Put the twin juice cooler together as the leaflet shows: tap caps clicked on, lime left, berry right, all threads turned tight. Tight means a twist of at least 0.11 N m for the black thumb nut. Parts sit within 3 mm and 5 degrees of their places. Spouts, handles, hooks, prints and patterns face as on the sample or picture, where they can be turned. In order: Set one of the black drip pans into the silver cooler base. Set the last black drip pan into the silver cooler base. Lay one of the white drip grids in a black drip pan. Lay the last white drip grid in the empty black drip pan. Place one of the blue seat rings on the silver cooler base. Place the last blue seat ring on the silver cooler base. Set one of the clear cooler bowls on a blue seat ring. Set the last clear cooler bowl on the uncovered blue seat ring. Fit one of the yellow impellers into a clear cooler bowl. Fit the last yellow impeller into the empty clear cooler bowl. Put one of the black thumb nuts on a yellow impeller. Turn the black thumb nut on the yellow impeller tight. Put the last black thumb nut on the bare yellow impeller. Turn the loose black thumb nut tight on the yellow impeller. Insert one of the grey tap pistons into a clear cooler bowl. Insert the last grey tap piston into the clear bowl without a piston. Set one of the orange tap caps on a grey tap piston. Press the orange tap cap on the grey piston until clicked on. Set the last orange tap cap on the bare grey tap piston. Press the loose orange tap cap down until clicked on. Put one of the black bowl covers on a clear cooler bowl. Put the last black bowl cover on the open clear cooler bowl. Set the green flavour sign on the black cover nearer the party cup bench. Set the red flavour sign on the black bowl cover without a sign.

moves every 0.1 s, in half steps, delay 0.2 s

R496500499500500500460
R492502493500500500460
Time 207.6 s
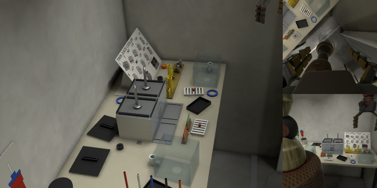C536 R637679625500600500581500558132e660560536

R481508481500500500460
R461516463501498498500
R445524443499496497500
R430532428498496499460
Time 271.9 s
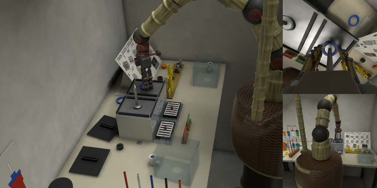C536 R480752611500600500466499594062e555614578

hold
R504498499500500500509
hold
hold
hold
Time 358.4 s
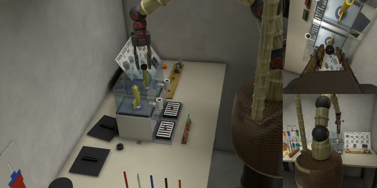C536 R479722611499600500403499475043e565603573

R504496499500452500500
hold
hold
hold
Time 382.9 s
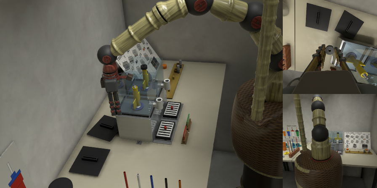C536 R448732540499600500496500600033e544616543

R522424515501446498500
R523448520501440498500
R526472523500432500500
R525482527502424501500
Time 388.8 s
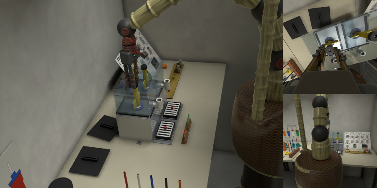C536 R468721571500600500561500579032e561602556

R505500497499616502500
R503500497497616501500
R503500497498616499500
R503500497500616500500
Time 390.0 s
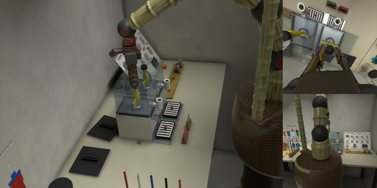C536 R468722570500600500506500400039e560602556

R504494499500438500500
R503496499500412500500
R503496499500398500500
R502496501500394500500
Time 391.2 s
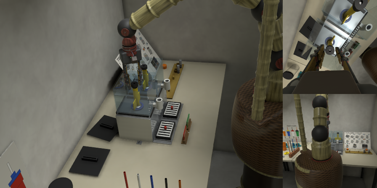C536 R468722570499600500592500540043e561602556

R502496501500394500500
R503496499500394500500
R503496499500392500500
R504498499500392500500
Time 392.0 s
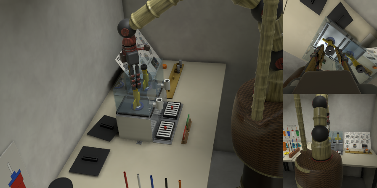C536 R468722570500600500464500593043e561602556

R503496499500392500500
R504496499500392500500
R504496499500392500500
R504496499499392502500
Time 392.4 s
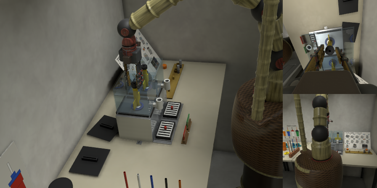C536 R468722570500600500404500527043e561602556

R504496499499392502500
R504496499500394500500
R503496499502396501486
R503498499501406503500
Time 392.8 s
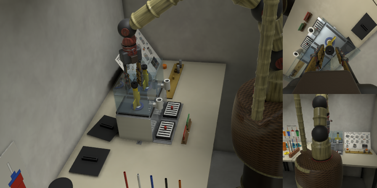C536 R468722570500600500415500448043e561602556

R504496499500422500500
R504494499500456500500
R504496501500486500500
R504498499
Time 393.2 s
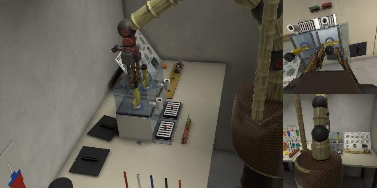C536 R468721570500600500463500407038e561602556

hold
hold
R505498497500500500494
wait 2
R503498497500532500500
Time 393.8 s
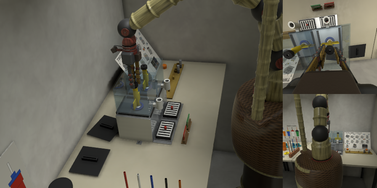C536 R468721571500600500465500406032e561602556

R503498497498566499500
R503498497498590499500
R503498497500602500500
R503498499500608500500
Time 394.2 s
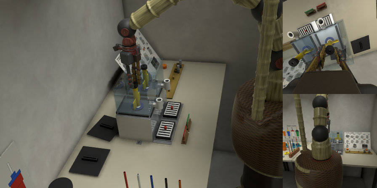C536 R468721571500600500437500422032e561602556

R503498499499610502500
R503498499499610502500
R503498499498608499500
R503498499498608499500
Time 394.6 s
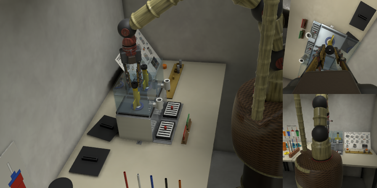C536 R468721571499600501400500492032e561602556

R503498499499608502500
R503498499500608500500
R503498499498608499500
R503498499499608502500
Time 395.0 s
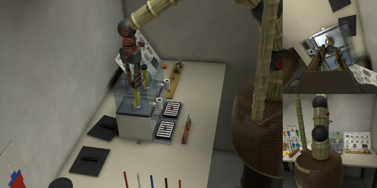C536 R468722570500600500426499567032e561602556

R503498499499608502500
R503498499500608500500
R503498499500608500500
R503498499499608502500
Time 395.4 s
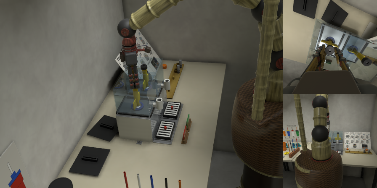C536 R468722570500600500498500600032e561602556

R503498499499608502500
R504498499499608502500
R504498499500608500500
R504498499500608500500
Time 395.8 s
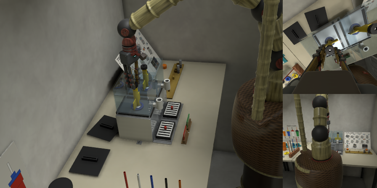C536 R468722571500600500572500569032e560602556

R504498499500608500500
R504498499500608500500
R504498499500608500500
R504498499500606500500
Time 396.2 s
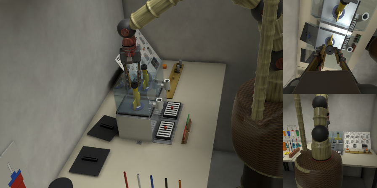C536 R468722571500600500600500495032e560602556

R504498499500606500500
R504498499500608500500
R505498497500606500510
R505498497500594500500
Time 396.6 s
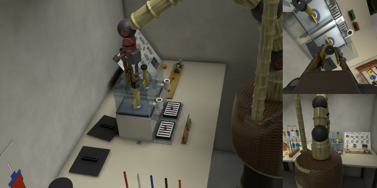C536 R468722571500600500565500424032e561602556

R505498497500576500500
R503498499500544500500
R502494501500510500500
R502494501500470500500
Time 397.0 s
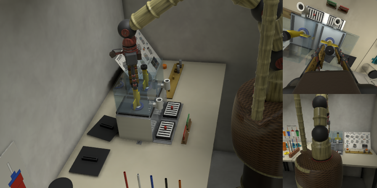C536 R469722570500600500506500400042e561602556

R502496501499434502500
R504496499499406502500
R504496499500392500500
R503496499500388500500
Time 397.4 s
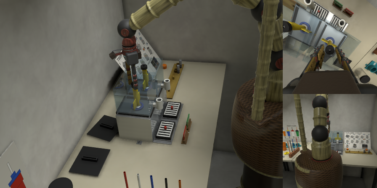C536 R468722570500600500537500407042e561602556

R503496499500386500500
R504496499500386500500
R504496501499386502500
R504496501499386502500
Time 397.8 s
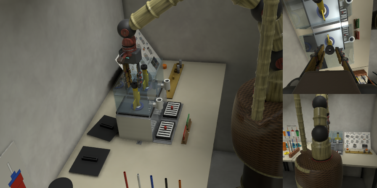C536 R468722570500600500590500457042e560602556

R504496499502386501500
R503496499502386501500
R503496499500386500500
R502496501500386500500
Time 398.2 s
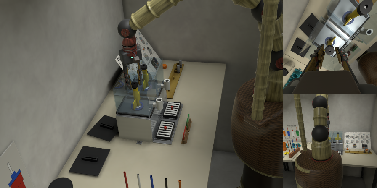C536 R468722570500600500586500551042e561602556

R504496501500386500500
R504496499500386500500
R504496499500386500500
R503496499499386502500
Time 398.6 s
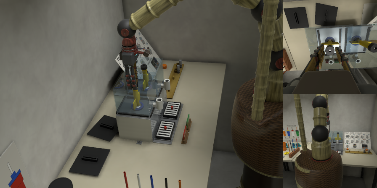C536 R468722571500600500528500596042e561602556

R503496499499386502500
R504496499502386501500
R504496499502386501500
R503496499500386500500
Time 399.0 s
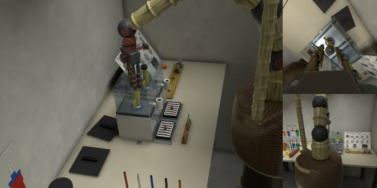C536 R468722570500600500436500577042e561602556

R503496499500386500500
R504498499499386502500
R504498499499386502500
R504496499500386500500
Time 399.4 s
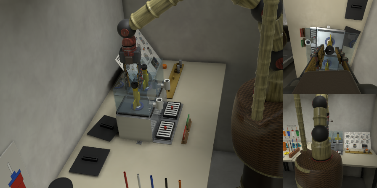C536 R468722570500600500400500501042e560602556

R503494499502388501486
R503496499502400501500
R504496499500420500500
R504496499500454500500
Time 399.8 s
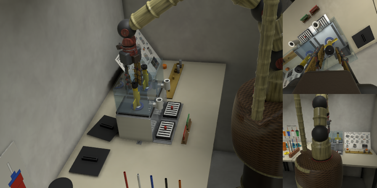C536 R468722570500600500433500426042e561602556

R504496501499484502500
hold
hold
hold
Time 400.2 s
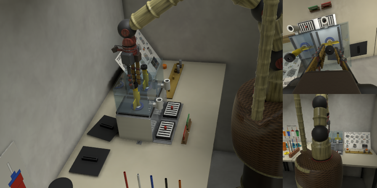C536 R468722571499600500457500410034e561602556

hold
R503496499500534500493
R503496499500570500504
R503496499498592499500
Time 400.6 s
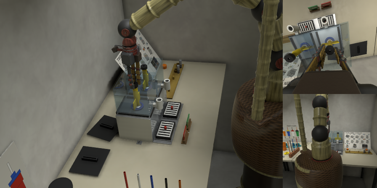C536 R468722571499600500454500411033e561602556

R503496499498604499500
R503496499500610500504
R503496499500612500500
R503496499500612500500
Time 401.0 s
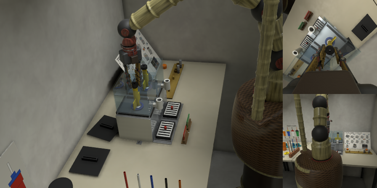C536 R468722571500600500407500464032e561602556

R503496499500612500500
R503496499500614500500
R503496499500614500500
R503496499499612502500
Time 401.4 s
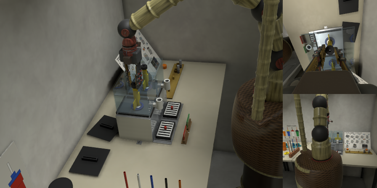C536 R468722570500600500411500546032e561602556

R503496499499612502500
R503496499498612499500
R503496499500612500500
R503496499499612502500
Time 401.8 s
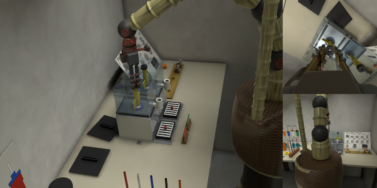C536 R468722570500600500477499597032e561602556

R504496499499612502500
R504496499500612500500
R504496499500612500500
R504496499499614502500
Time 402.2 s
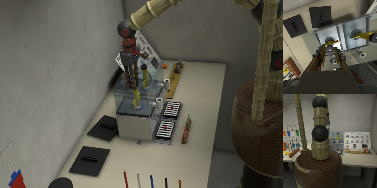C536 R468722570500600500558500582032e560602556

R504496499499614502500
R504496499500612500500
R504496499500612500500
R504496499500612500500
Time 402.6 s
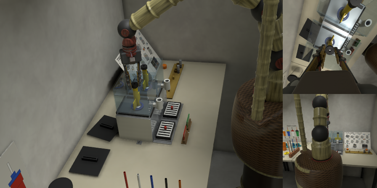C536 R468722571500600500600500510032e561602556

R504496499500612500500
R504496499500612500500
R504496499500610500500
R505496497500598500500
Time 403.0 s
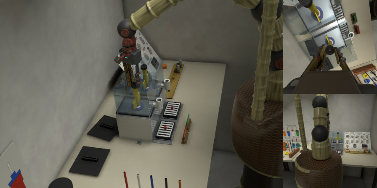C536 R468722571500600500573500432032e561602556

R503496497500580500500
R503496497500546500500
R504496499500516500500
hold
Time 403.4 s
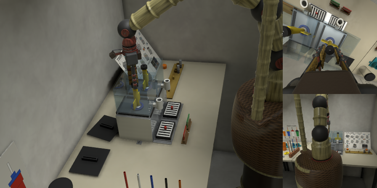C536 R468722571500600500515500401032e561602556

hold
R504496499500500500510
hold
hold
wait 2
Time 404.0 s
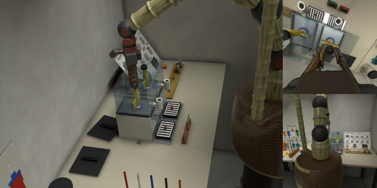C536 R468722571500600500512500401032e561602556

R503496499
hold
hold
hold
R503496499500468500500
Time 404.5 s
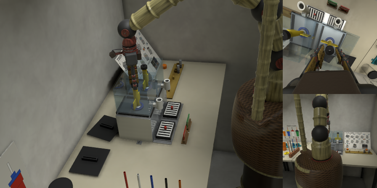C536 R468722570500600500512500401042e561602556

R503496499500432500500
R504496499499410502500
R504496499499398502500
R504496501500392500500
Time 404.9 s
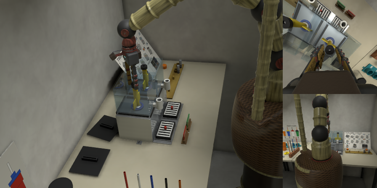C536 R468722570500600500544500410042e560602556

R502496501500390500500
R502496501500392500500
R504496499500392500500
R504496499500390500500
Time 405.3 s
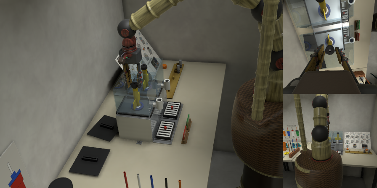C536 R468722570500600500592500461042e560602556

R504496499500390500500
R504496499499392502500
R504496499499392502500
R504496501502390501500
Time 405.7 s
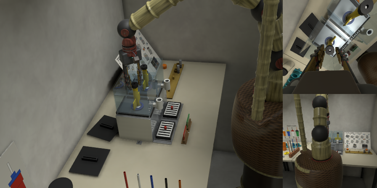C536 R468722570500600500586500551042e560602556

R502496501502390501500
R503496499500390500500
R503496499500394500486
R503496499500406500500
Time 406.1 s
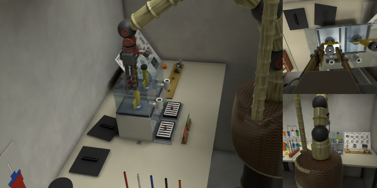C536 R468722570500600500521500598042e561602556

R504496499500422500500
R504496499499454502500
hold
hold
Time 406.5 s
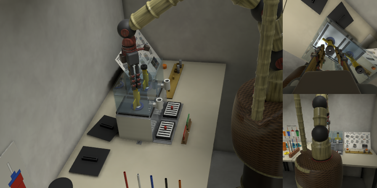C536 R468722570500600500457500590036e560602556

hold
R505496497500500500493
hold
hold
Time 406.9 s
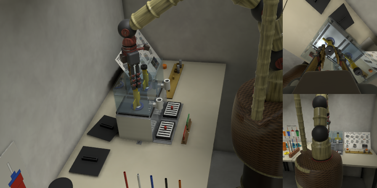C536 R468722571499600500455500589033e561602556

R505496497500534500500
R505496497500568500500
R505496497500590500500
R505496497500604500500
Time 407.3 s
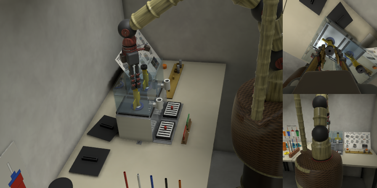C536 R468722571499600500470500596033e561602556

R505496497498610499500
R505496497498612499500
R503496497498612499500
R503496497498612499500
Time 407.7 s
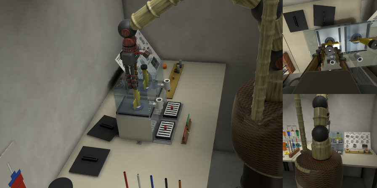C536 R468722571499600500545500589033e561602556

R503496497498612499500
R503496497500612500500
R503496497500612500500
R503496497500612500500
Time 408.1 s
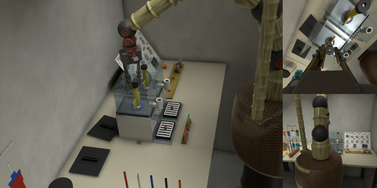C536 R468722571500600500596500527033e561602556

R503496499498612499500
R503496499497610501500
R503496499500610500500
R503496499500608500500
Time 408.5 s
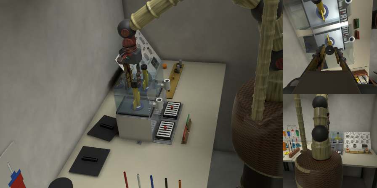C536 R468722571500600500584500446033e560602556

R503496499500596500500
R503496499500578500500
R503496499500546500500
hold
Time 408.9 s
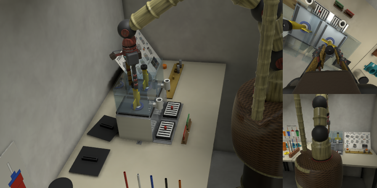C536 R468722570500600500525500403033e560602556

hold
hold
R503496499499500502510
hold
hold
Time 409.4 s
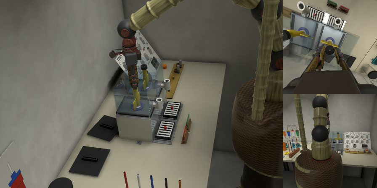C536 R468722570500600500512500401033e560602556

hold
hold
hold
hold
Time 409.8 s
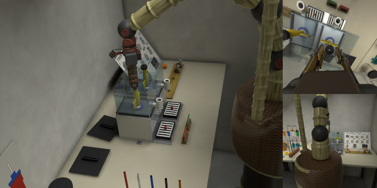C536 R468722570499600500511500401043e560602556

hold
R504496499500468500500
R504496499500432500500
R502496501500410500500
R502496501500398500500
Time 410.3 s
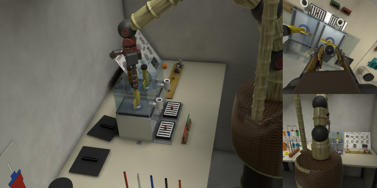C536 R468722570500600500528500404043e561602556

R504496499500392500500
R504496499500392500500
R504496499500392500500
R504496499499390502500
